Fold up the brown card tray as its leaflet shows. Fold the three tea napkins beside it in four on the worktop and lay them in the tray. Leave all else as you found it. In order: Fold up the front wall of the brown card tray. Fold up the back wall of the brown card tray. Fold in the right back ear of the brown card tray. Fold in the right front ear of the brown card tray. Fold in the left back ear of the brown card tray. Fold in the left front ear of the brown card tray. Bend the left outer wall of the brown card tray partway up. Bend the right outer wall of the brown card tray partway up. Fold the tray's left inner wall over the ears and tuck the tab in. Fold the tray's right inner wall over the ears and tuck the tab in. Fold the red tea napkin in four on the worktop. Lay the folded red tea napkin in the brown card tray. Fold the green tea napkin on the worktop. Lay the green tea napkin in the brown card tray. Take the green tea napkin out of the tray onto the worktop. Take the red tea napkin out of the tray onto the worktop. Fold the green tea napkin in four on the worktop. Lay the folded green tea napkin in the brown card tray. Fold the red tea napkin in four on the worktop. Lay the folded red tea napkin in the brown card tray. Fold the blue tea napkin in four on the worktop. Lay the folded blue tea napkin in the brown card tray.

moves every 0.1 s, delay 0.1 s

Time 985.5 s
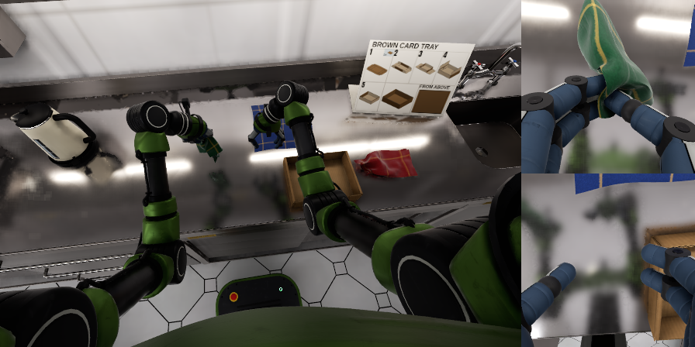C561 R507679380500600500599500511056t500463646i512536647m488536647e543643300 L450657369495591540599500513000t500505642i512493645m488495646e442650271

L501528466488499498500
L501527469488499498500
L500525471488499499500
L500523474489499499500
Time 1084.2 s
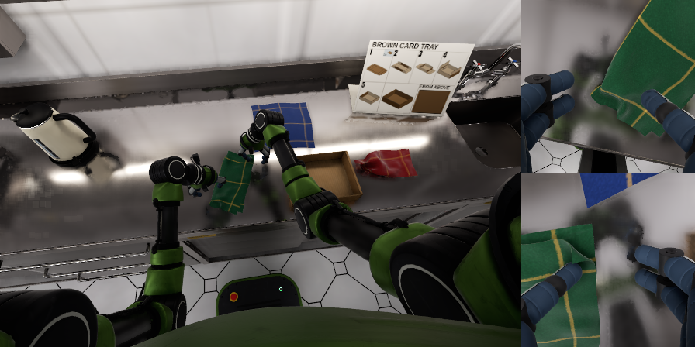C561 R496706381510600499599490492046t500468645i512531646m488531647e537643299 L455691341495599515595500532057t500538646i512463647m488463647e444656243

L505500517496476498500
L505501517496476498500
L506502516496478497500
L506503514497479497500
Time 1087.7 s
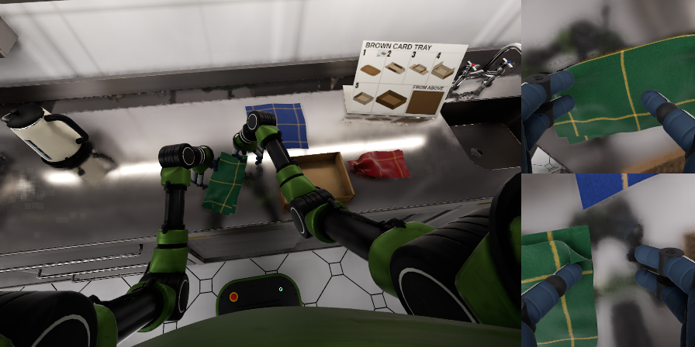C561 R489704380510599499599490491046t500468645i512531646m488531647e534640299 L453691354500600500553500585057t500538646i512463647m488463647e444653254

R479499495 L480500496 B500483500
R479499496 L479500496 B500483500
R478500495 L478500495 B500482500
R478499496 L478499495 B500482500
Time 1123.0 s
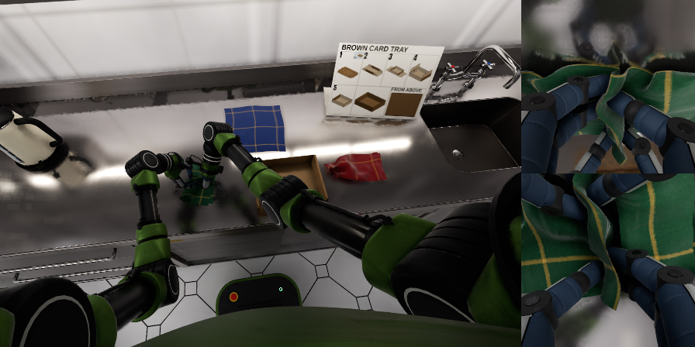C561 R448704357471596503510499600000t500489646i512506647m488507648e517631304 L432705356529596493521500598000t500507642i512495645m488494645e438652259

R502479498500497501500 L501478501500489501500t500492496i500509496
R502478498 L501477502500491501500t500493497m500508496
R502477499501499501500 L500475503501493501500i500508497m500507497
R502475499 L501472505502496501500t500494498i500507497
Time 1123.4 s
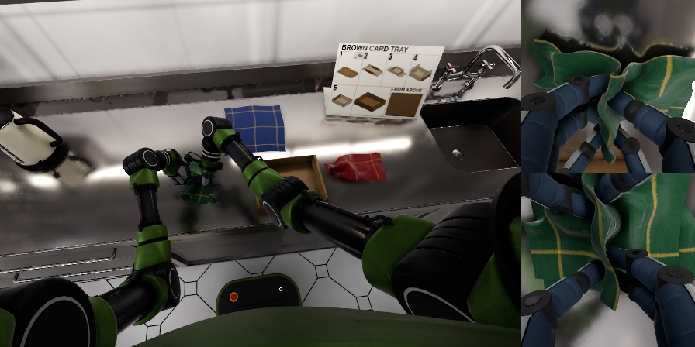C561 R448698356470595502506500600000t500489646i512506647m488507648e517632304 L432699356528596497510501600000t500507642i512494645m488494645e439652258

R503471501503501501500 L501469506504500501500m500506497
R503468502506504501500 L502466507507504501500
R504466503511506500500 L503465508511507500500
R503465503514508500500 L504465509514508499500t500495498m500507497
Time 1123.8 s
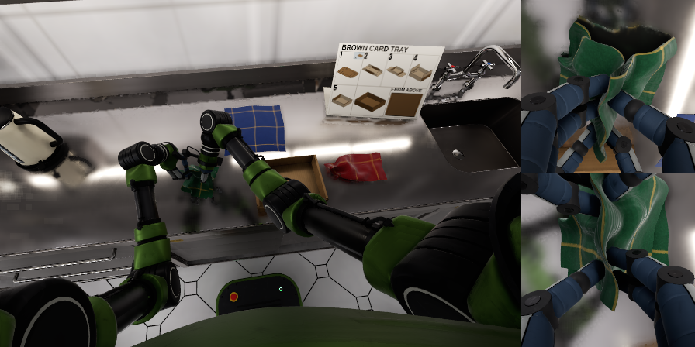C561 R448691357469595504507498600000t500489646i512506647m488507648e519634302 L432691358527596500507498600000t500507643i512494646m488493646e439652258

R504469504516509499500 L504469510516509498500
R503474504517509498500 L504474510516508498500
R503481505516508497500 L503481509516507498500
R502487505515506497500 L503487509515506497500
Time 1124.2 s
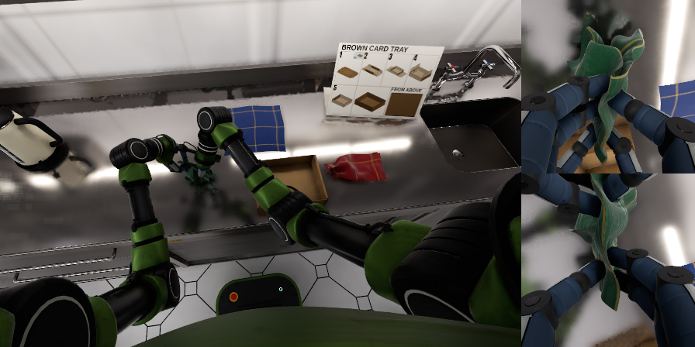C561 R449680359471593522516482597000t500489646i512506647m488507648e521639296 L433680362529595513516482597000t500507643i512494646m488493646e439652258

R502491505514505497500 L502492508515505497500i500506497
R502494505514504497500 L503494508514505497500
R503496504513504497500 L502496506513504497500
R502497504513503497500 L502496506512503497500
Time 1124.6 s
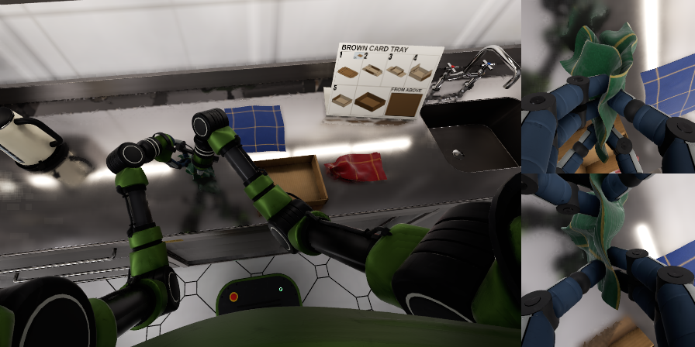C561 R450677361476589538521466592000t500489646i512506648m488507648e522641292 L433677365533591526522466592000t500507643i512494646m488493646e439653255

R502497503512503497500 L502497505512503497500
R502497503511502497500 L502497505511502497500
R502497503510502497500 L502498504510502497500
R502499503509502498500 L501499504509501497500
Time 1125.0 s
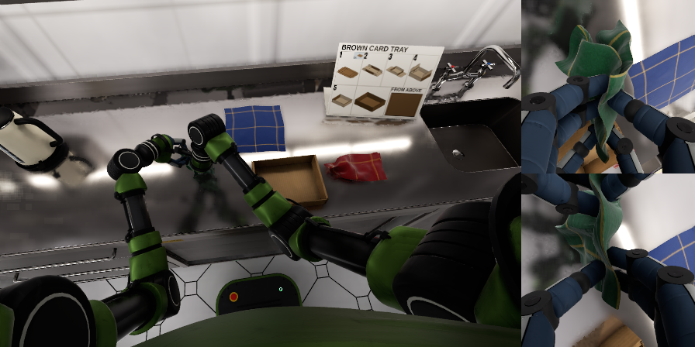C561 R450676363480584550523454586000t500490646i512506648m488507648e522643289 L434676367537586536524454586000t500507643i512494646m488493646e439653253

R502499503509501498500 L501499503509501497500
R501500502508501498500 L501499503508501498500
R501499501 L501499502506500498500
hold
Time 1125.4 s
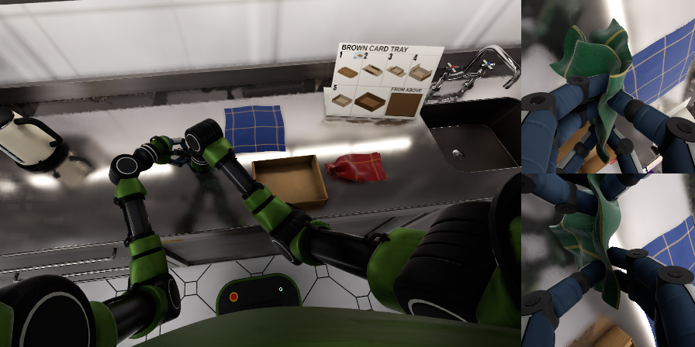C561 R450676364483579559523445581000t500490646i512506648m488507648e523644286 L434676369540581543523446581000t500507643i512494646m488493646e440654251

L501499500
R502500499501500500500
hold
hold
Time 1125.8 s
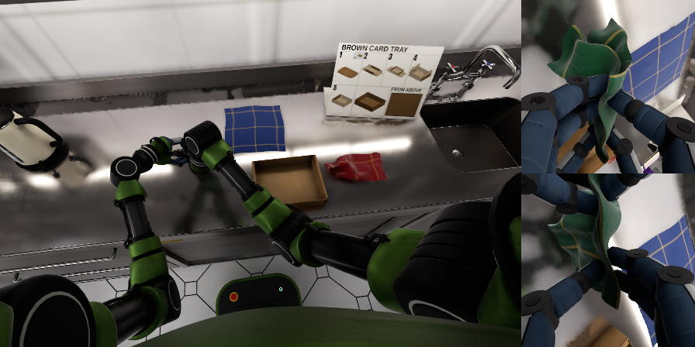C561 R450676365484578561523443579000t500490646i512506648m488507648e523644286 L434676370541579546522443579000t500507643i512494646m488493646e440654251

R501499499
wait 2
R501502497501500499500 L501501498501500500500
R500505495503500499500 L501504496503500500500
R500508493504500499500 L500507494504500499500
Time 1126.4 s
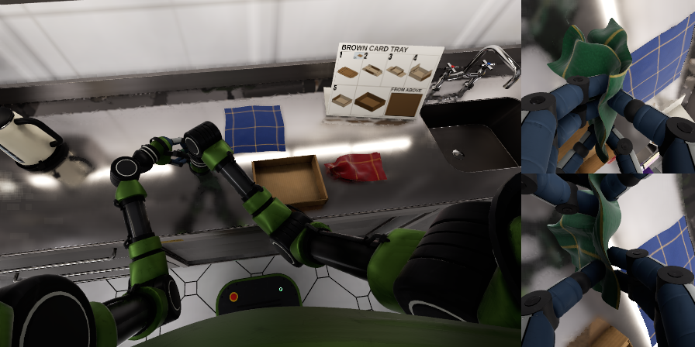C561 R450676365484578561523443579000t500490646i512506648m488507648e523644285 L434676369541579546522443579000t500507643i512494646m488493646e440654251

R500509492505500499500 L499509492505500499500
R499509491505500499500 L499510491506500499500
R499510491506500498500 L499510491506500499500
R499511490506500498500 L499511490506501499500
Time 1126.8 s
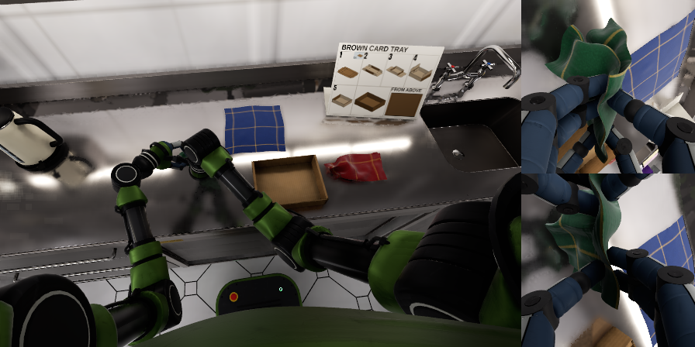C561 R450678363485575565522439576000t500490646i512506648m488507648e524645283 L434678368541577549522439576000t500507643i512494646m488493646e441654247

R498513488507500498500 L498512489507501499500
R497513486507500498500 L497513487507500498500
R497514485508500498500 L497514485507500498500
R497514482508500498500 L497514482508500498500
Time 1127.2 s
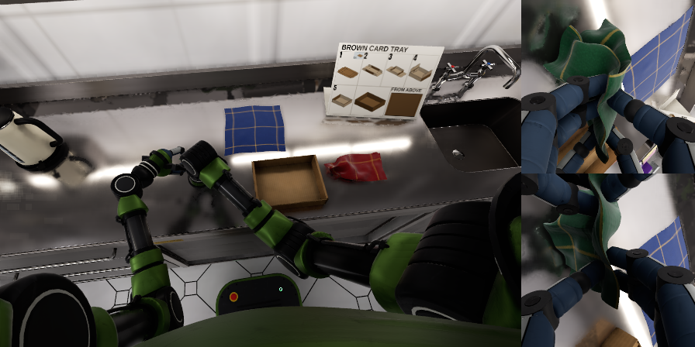C561 R449682360487571570521433572000t500490646i512506648m488507648e525647279 L433682365543572554522434572000t500507643i512494646m488493646e442655243

R496514481508500498500 L496514481508500498500
R495515478509500498500 L495515478509500497500
R494515477509500498500 L494514477509500497500
R495515476508500498500 L494514476508500497500
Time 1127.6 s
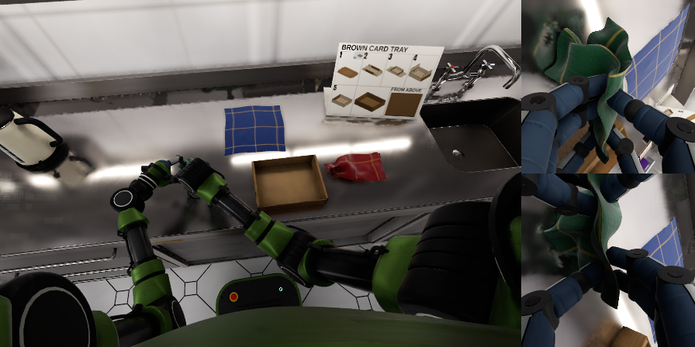C561 R447687355488565575519427566000t500490646i512507648m488507648e527649274 L432687360544566560520427566000t500507643i512494646m488493646e445655239

R495514475508500498500 L494513476508500498500
R494513476507500498500 L494513476507500498500
R495512477506500498500 L494512477506500499500
R495511478505500498500 L495511479505500499500
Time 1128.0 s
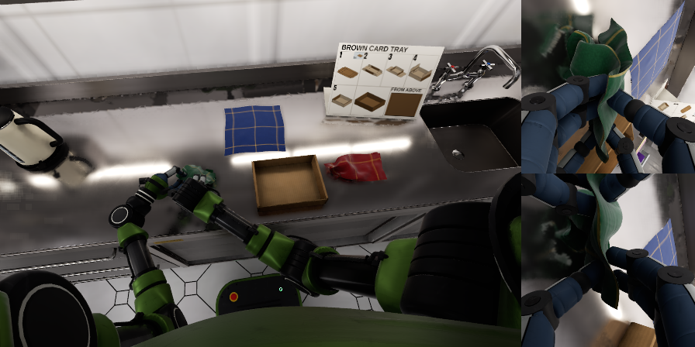C561 R445691348490558581518421559000t500490646i512507648m488507648e529650270 L429691352546560566518421559000t500507643i512494646m488493646e447655235

R496511479504500499500 L496511480504500499500
R496510481503500499500 L496510482504500499500
R496509483503500499500 L496509483503500499500
R497508484 L496508484502500499500
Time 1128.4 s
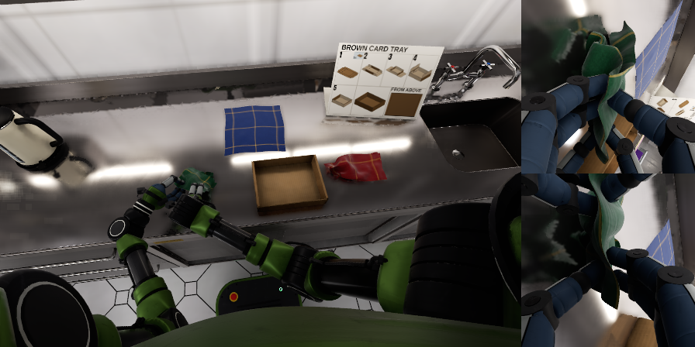C561 R444695342491554584516418555000t500490646i512507648m488507648e529651267 L428695346547556569517418555000t500507643i512494646m488493646e449654233

R497507485502500499500 L497506485502500499500
R497507486502500500500 L497506486
R498506487502500500500 L498506487
R499505490 L498504490501500500500
